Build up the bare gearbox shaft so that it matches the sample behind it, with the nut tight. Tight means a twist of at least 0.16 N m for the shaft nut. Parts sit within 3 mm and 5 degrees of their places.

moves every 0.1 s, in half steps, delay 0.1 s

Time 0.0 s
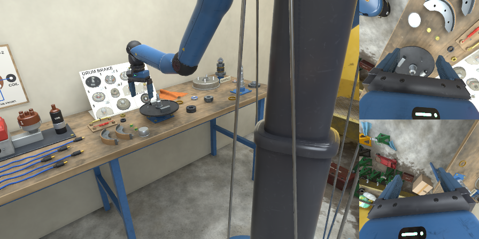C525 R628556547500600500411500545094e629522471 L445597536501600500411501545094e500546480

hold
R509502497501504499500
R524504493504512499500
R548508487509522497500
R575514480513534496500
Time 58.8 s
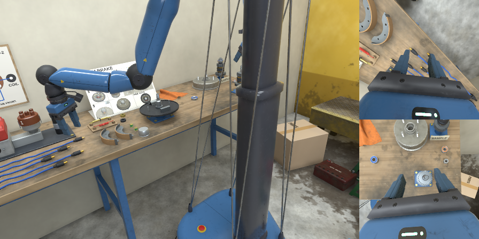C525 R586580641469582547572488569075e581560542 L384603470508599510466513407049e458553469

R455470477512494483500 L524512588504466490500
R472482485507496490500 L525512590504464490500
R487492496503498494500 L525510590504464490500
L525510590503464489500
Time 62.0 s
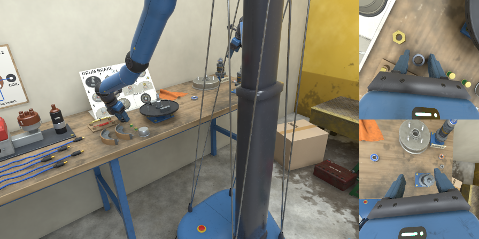C525 R575573636479582554565471570075e579560534 L409637562524590535581500442049e452545501

L500500500500500500460
L500500500500500500460
L500498500500500500460
hold
hold
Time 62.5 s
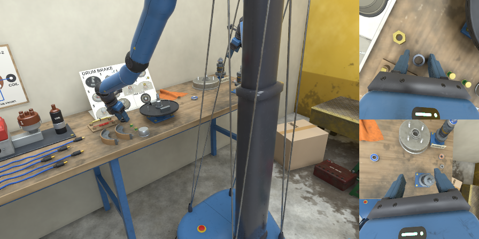C525 R575573636479582554565471570075e579560534 L409637562524590535581501442049e452544501

hold
hold
L500500500500500500463
hold
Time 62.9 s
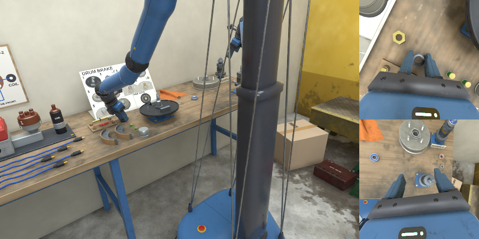C525 R575573636479582554565471570075e579560534 L409637562524591535581501442031e452545501

hold
L500498500
L500484500
L503466500
L513442504500502500500
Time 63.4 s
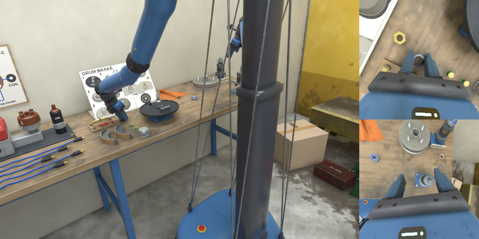C525 R575573636479582553565471570075e579560534 L409635562524591535581501442031e453545500

L524420510
L542412518500504500500
L559414524499506499500
L569422531499508499500
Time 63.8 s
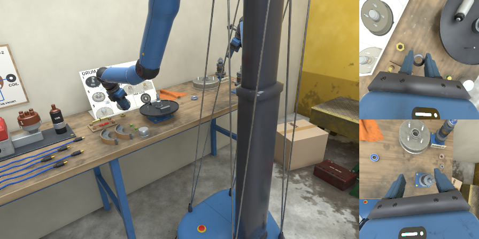C525 R575573636479582554565471570075e579560534 L416618565524591534580501440031e462551496

L574428534500510500500
L581438535500510500500
L588448540500510497500
L594460543500510497500
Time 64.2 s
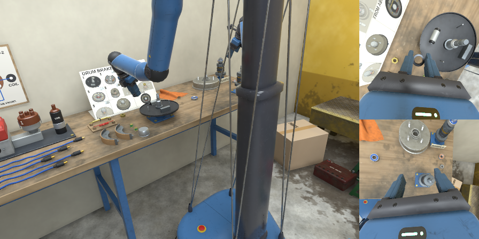C525 R575573636479582554565471570075e579560534 L433603572526591532576501435031e471554495

L597470543500510500500
L597478543500510500500
L600482543500512497500
L600482543500512497500
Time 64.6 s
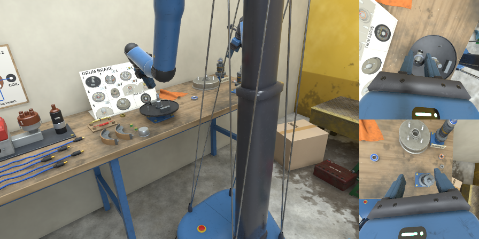C525 R575573636479582554565471570075e579560534 L455597582528591529571501429031e478555496

L597482543501510499500
L598484544501510499500
L598484544500510500500
L598482544500512500500
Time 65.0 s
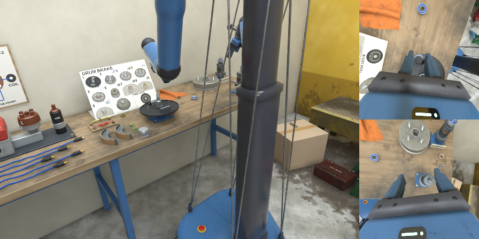C525 R575573636479582554565471570075e579560534 L477593591531591526564500424031e483555500

L597482543501512499500
L597482543501510499500
L600482543501510499500
L598482541501510499500
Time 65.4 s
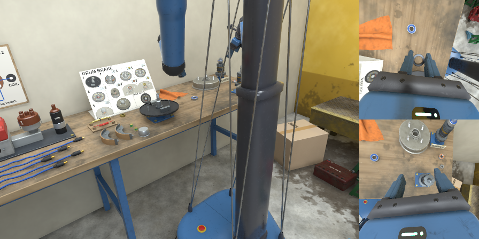C525 R575573636479582554565471570075e579560534 L499589600533591524558500418031e488553507

L597482543501510499500
L593484541501510499500
L586484537501510499500
L563488528501508499500
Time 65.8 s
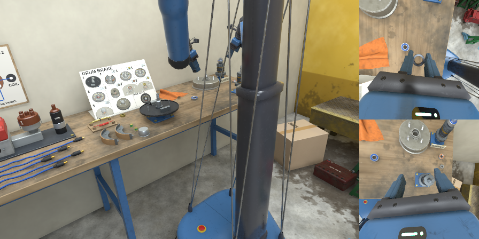C525 R575573636479582554565471570075e579560534 L520586609535591522551501414031e495548517

L541492519
L520494509
hold
L499498499500502500500
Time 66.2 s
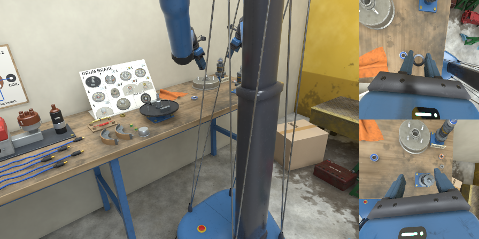C525 R576573636479582554565471570075e579560534 L528585613536591521549501413031e499545522

L499500499
hold
hold
hold
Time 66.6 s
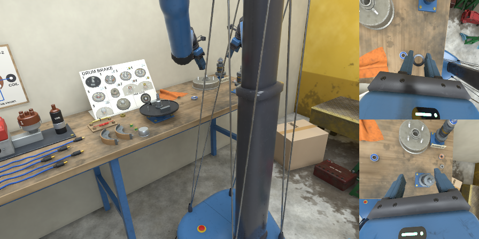C525 R575573636479582554565471570075e579560534 L528585613537591521548501412031e498545522

hold
L497498500
hold
hold
hold
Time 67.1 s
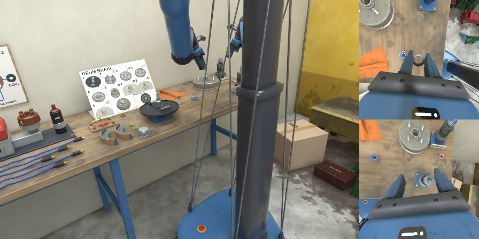C525 R575573636479582554565471570075e579560534 L527584613537591521548501412031e498545522

B500499501
B499494500
B498487499
B497480499
B496474499
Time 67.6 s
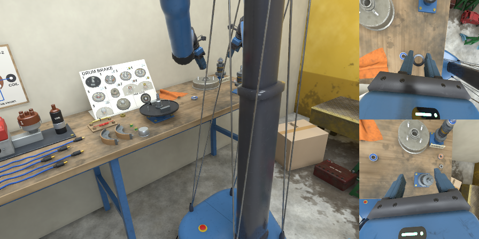C525 R577572637479582554565471570075e581560535 L529584614537591521548501412031e501545523

B495468498
B494463498
B494459498
L501500499 B494457498
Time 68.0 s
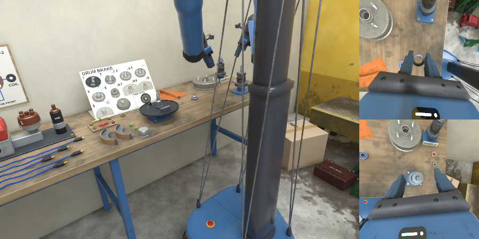C525 R591573644479582554566471570075e594560541 L542584621537591521548501412031e513545530

B493455498
B492453497
B492453497
B493454498
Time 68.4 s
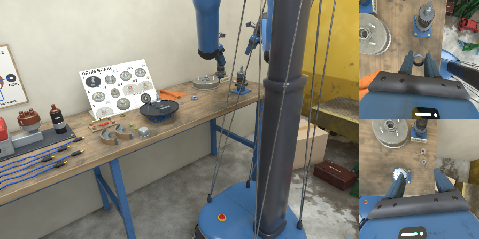C525 R609573653480582554566471569075e612560551 L561585630537591520547501412031e531545540

B493455498
B494458498
B494462498
B495467498
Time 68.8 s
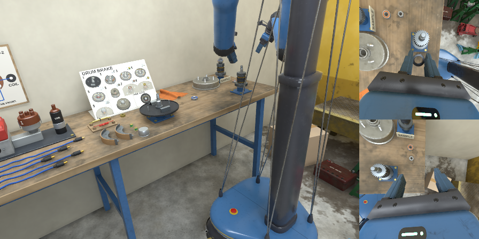C525 R629573663480582554567471569075e630560560 L580585640537591520547501412031e549545550

B495472498
B497478499
B498485499
B499491499
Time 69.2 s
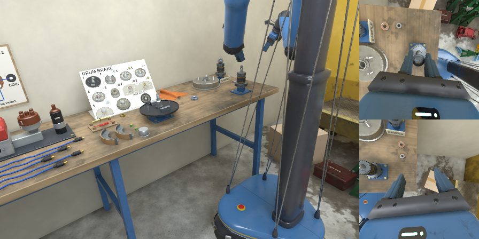C525 R641573668480582554567471568075e641560566 L592585646537591520546501411031e561545556

hold
hold
hold
hold
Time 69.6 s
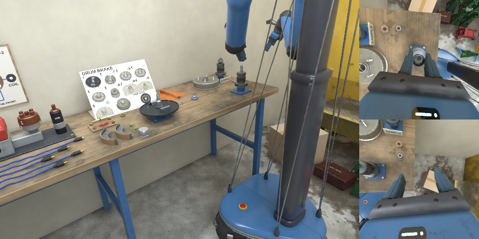C525 R643573669480582554567471568075e643560567 L594585647537591520546501411031e563545557

hold
hold
L503508500
L503518497
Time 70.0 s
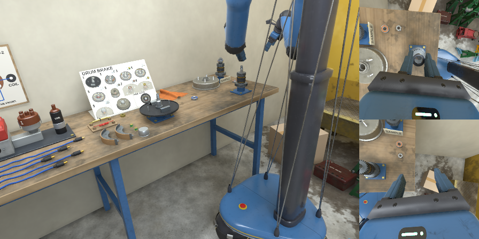C525 R643573669480582554567471568075e643560567 L594585647537591520546501411031e563545557

L503522497
L503520497
L503512497
hold
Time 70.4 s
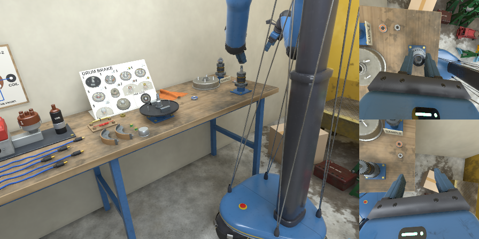C525 R643573669480582554567471568075e643560567 L595589647537591520546501411031e563545556

hold
hold
L497508500500500497500
L497520500
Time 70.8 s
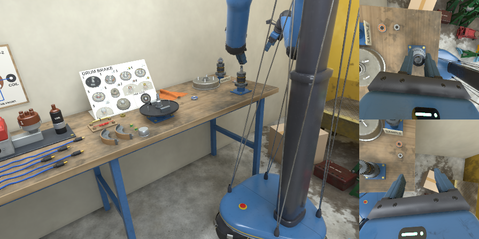C525 R643573669480582554567471568075e643560567 L595589647537591520546501411031e563546556

L499528499
L501532499
L501532499
L500528500
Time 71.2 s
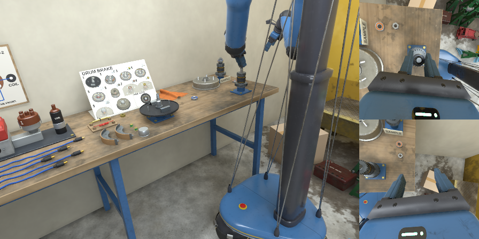C525 R643573669480582554567471568075e643560567 L595595646538590520546500411031e563546555

L500524500
L500522500
L500518500
L500514500
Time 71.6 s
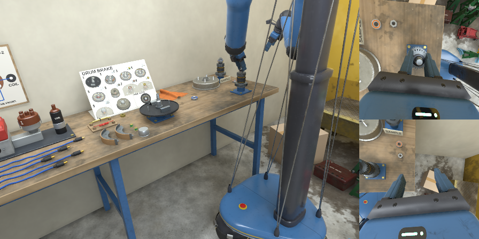C525 R643573669480582554567471568075e643560567 L595601646538590520546500411031e563546555

hold
hold
L500500500500502500517
hold
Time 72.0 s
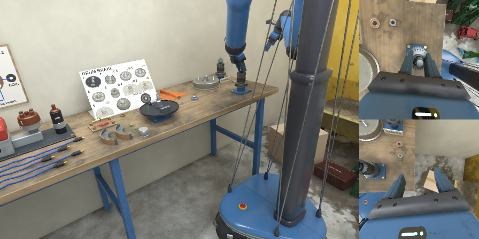C525 R643573669480582554567471568075e643560567 L595603646538590520546500411030e563546555

hold
hold
L500500500
hold
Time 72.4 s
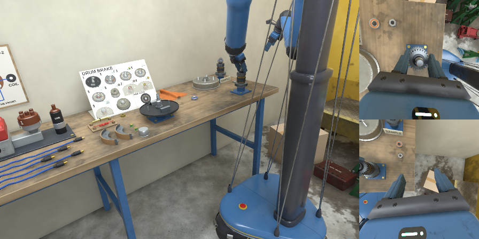C525 R643573669480582554567471568075e643560567 L595603646538590520545500411048e563546556

L499498499
L499486499
L496470499
L490448496
L480436491500498500515
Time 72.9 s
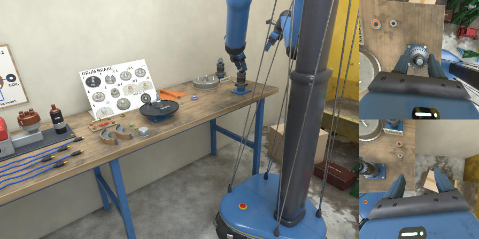C525 R643573669480582554567471568075e643560567 L595600646538590520545500411048e562546555

L456452487501490499500
L430480482501484499500
L415512479501482499500
L413534479501480499500
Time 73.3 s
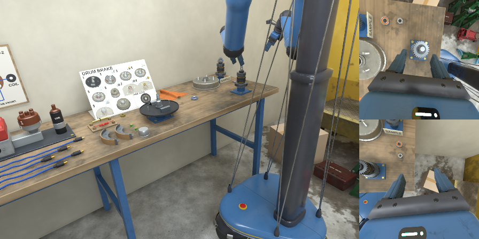C525 R643573669480582554567471568075e643560567 L585590644537590523551501414063e559549551

L413544482503480497500
L413544482504480499500
L414544480504480499500
L414544480503480497500
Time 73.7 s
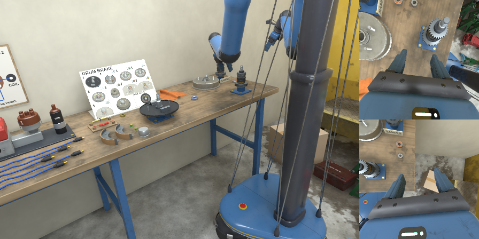C525 R643573669480582554567471568075e643560567 L566599640535589531564502423063e553553542

L411544480503480497500
L411542480506480497500
L414542480504480496500
L413542482504480496500
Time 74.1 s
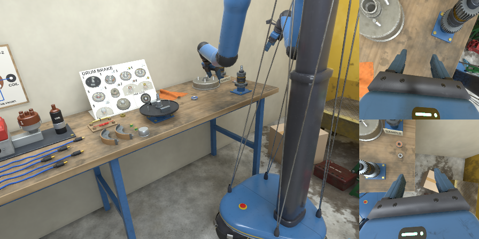C525 R643573669480582554567471568075e643560567 L546609635532587538575502434063e549555536

L413542482504480496500
L414542480504480496500
L418540482504482496500
L427536482504484496500
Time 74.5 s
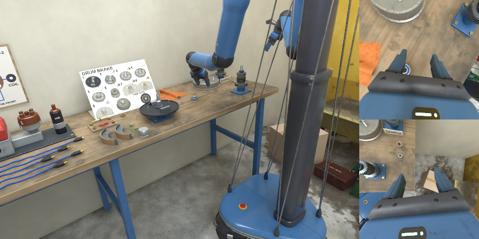C525 R643573669480582554567471568075e643560567 L527618632529584546584500446063e544555533

L445526486503488497500
L465516492501492499500
L483506497
L496502499501498501500
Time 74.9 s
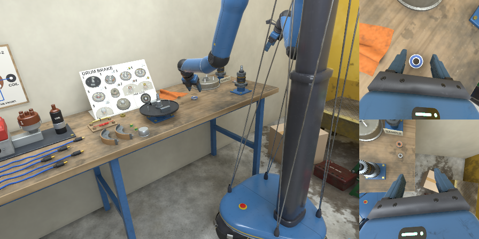C525 R643573669480582554567471568075e643560567 L514624629527582550589499454063e539554534

hold
L503500500500500500500
L500500500
L500512500
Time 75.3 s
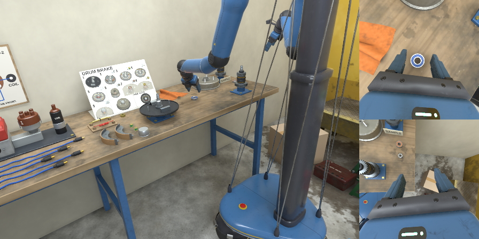C525 R643573669480582554567471568075e643560567 L514625629526582551589500454063e539554534

L500526500
L501538499
L500544500
L500538500
